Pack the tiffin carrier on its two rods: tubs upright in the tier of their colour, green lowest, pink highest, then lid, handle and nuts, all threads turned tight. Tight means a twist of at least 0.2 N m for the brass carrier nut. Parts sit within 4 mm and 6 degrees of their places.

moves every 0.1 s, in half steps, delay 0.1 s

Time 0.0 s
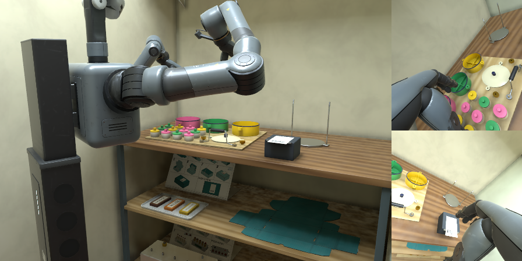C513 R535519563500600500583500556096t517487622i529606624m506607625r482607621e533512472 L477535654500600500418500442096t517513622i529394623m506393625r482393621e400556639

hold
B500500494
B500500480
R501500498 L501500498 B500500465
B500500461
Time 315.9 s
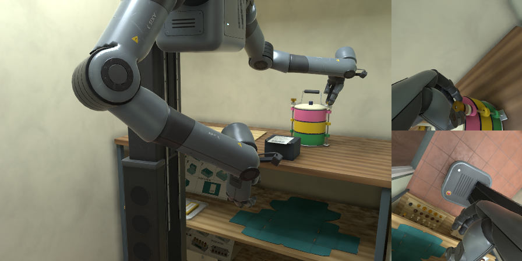C513 R539591468546536581462591481035t517521624i526572625m506573624r485573621e462510390 L650550621475596516447500415017t517468623i525435624m506435624r487460564e555499586

L492502497497594501500i499511497e415468551
L493502500498594499500t502481494m500511496r500500497e428458545
L493502503498588499500
L498502503498554499500t501482494r500499497
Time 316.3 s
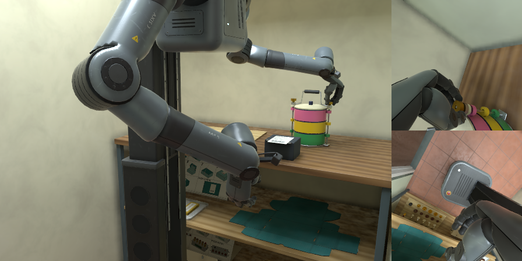C513 R539591468546536581462591481035t517521624i526572625m506573624r485573621e462510390 L649549620493595529402500478017t517468623i525435624m506435624r487459560e540490596

L501502503498518499500t501483494i499510497m500510496
Lt501485495i499509497r500499498
Lt501486496i499508498m500508497r500499499
L501502503500498500500t501489497i500506499m500506498
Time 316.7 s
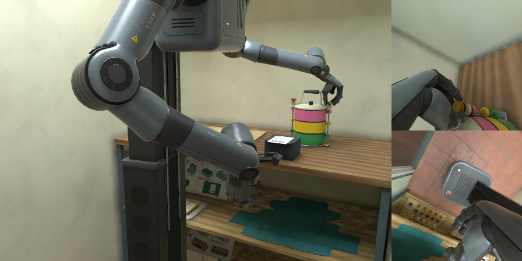C513 R539592468546536581462591481035t517521624i526572625m506573624r485573621e462510390 L650550621496596529401500487017t517469623i525435624m506436624r487458557e539489597

L502502501500486500500t500496499i500502500m500502500
L503502499500468500500t500500499i500499500m500499500r500501501
L504502501502440501500t500501500i500499500m500499500
L504502501501416503500t501501500i500498500m500498500
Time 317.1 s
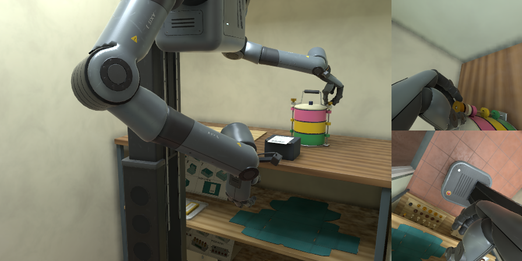C513 R538591468546536581462591481035t517521624i526572625m506573624r485573621e462510390 L649550621491596528405500469020t516470623i525434625m506435625r487458558e543494594

L507500500502406501500t501502500i500498500m500498500e575534457
L506498502502404501500t501502500i500498500m500497500
L505496503502404501500t500502500
L505496503502406501500t500502500i500500499r500500502
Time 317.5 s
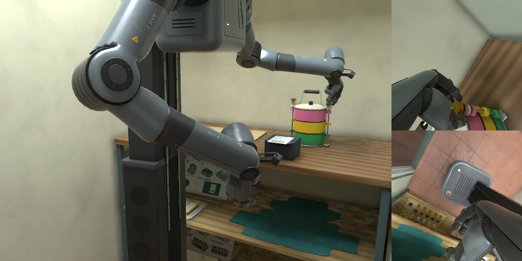C513 R539592468546536581462591481035t517521624i526572625m506573624r485573621e462510390 L650550621475596514448499415025t517473623i525431625m506432625r487459558e561500583

L505498503502416501500i500501500r500501505
L502496504502432501500t500502500r500501506
L499498502502462501500r500501505
L499498502502486501500r500500504
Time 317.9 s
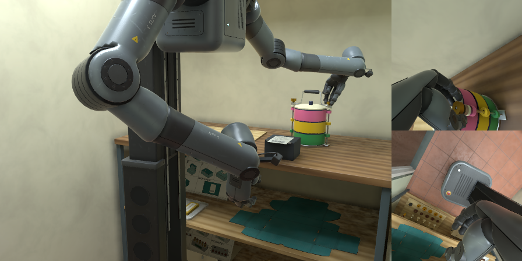C513 R539592468546536581462590481035t517521624i526572625m506573624r485573621e462510390 L650550621471596498504499400027t517475623i525432625m506431625r487460564e577497573

Li500499500
hold
L500498500
hold
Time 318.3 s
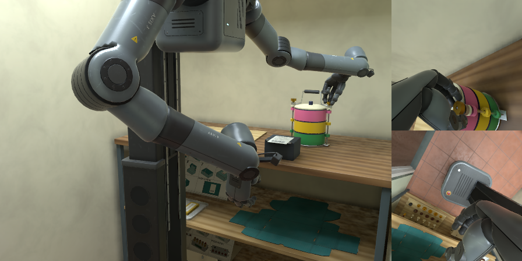C513 R539591468546536581462591481035t517521624i526572625m506573624r485573621e462510390 L650550621471596498505500400028t517475623i526431625m506431625r487460566e578497572

L500500500500502500500t500496501i499505500m500506500
L500500500502504501500
L500500500t500495500i500505500
L501500498501504498500t500497499i500502499m500501499
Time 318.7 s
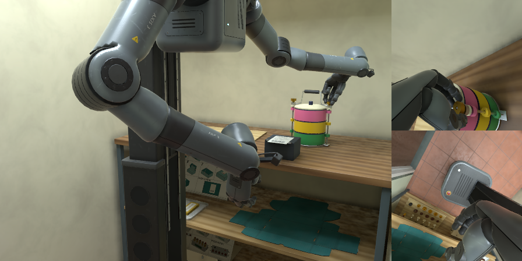C513 R539592468546536581462591481035t517521624i526572625m506573624r485573621e462510390 L650550621470595499503500400021t517472624i525434625m506436625r487460566e578497573

L501500496500518500500t500492497i500504498m500503498r500500498
L501502496500544500500t501488496i500506498m500506497r500500497
L499502494498562499500t501486496i499508498m500508497e429512548
L496500495498566499500t502482494i499510497m500509496r500500497
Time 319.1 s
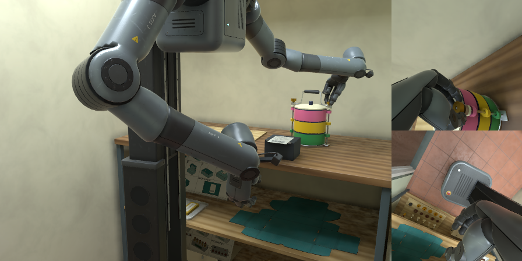C513 R539592468546536581462591481035t517521624i526572625m506573624r485573621e462510390 L650550621471595507481501402018t517470623i525436624m506436624r487460564e567500579

L497500498498552499500r500500497
L498500499499524502500m500510496
Lt502481494i499512497r500500497
L501500498500500500500t502479493m500511496
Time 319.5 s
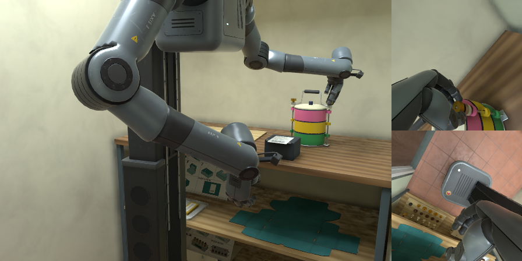C513 R539591468546536581462591481035t517521624i526572625m506573624r485573621e462510390 L650550621474595515452500412017t517469623i525435624m506436624r487460561e560500583

Lt502480493r500499497
Lt502479492i499512496m500511495
Lt501489497i500506498m500506498r500500499
Lt500501500i500501500m500500499r500501502
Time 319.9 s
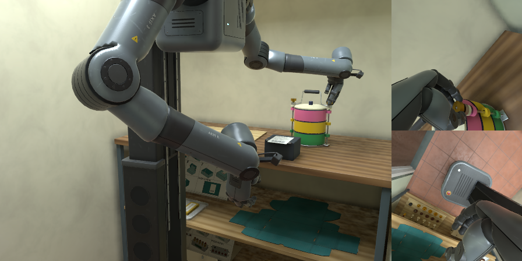C513 R539591468546536581462591481035t517521624i526572625m506573624r485573621e462510390 L650550621474595515452501412017t517469623i525435624m506436624r487459558e560500584

Li500499500m500499500r500501502
L500500500t500501500i500499500m500498500
Lt500502500i500498500m500498500
Lt500503500i500497500m500498500
Lt500504500i500496500m500497500
Lt500502500i500498500
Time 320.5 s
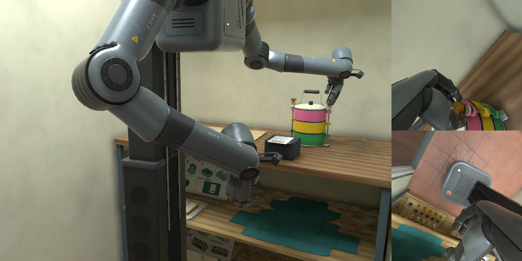C513 R539592468546536581462591481035t517521624i526572625m506573624r485573621e462510390 L650550621474595515452501412027t517474623i526431625m506432625r487460560e560500583

Lt500501500i500499500m500498500r500500502
Lt500501500r500500504
L500482500r500500505
L500454500500498500500t500502501r500500504
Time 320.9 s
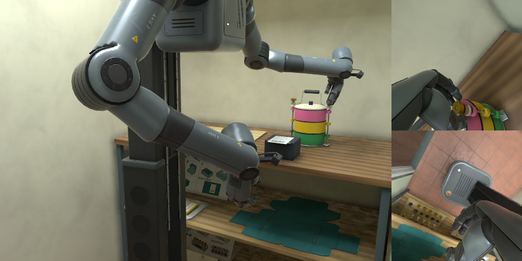C513 R539592468546536581462591481035t517521624i526572625m506573624r485573621e462510390 L650548621474595515452501412028t517475623i526430625m506430625r487460563e560499584

L499426502498494499500r500500503
L497404501499490497500
L490410508501482496500
L475438519500472493500r500500501
